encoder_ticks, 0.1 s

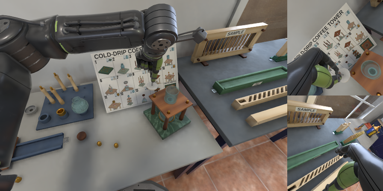R joints 92 63 -54 78 -128 102 -140, 521 -523 1091, -1 0 -100, 76 -65 0, 96, tips 15 -12 123, 21 106 124, 4 106 125, -13 107 122, -28 104 102. L joints 103 12 -85 100 71 -99 95, 464 -24 990, -8 -1 -100, -98 -18 8, 1, tips 15 -35 124, 16 -58 126, 6 -45 64, -10 -42 58, -22 -41 52. Torso joints 336. Base. Camera 101 -1 1302, 66 2 -75, 2 -100 0
3099,2765,1436,2933,595,3203,450,96,15,-12,123,21,106,124,4,106,125,-13,107,122,-28,104,102,3215,2186,1077,3186,2854,917,3130,1,15,-35,124,16,-58,126,6,-45,64,-10,-42,58,-22,-41,52,336,0,0,2048

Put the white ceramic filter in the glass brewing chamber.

3098,2765,1436,2934,596,3203,451,96,15,-12,123,21,106,124,4,106,125,-13,107,122,-28,104,102,3228,2096,1081,3103,2860,935,3106,0,16,-42,122,17,-51,124,6,-45,64,-11,-42,58,-21,-41,52,336,0,0,2048
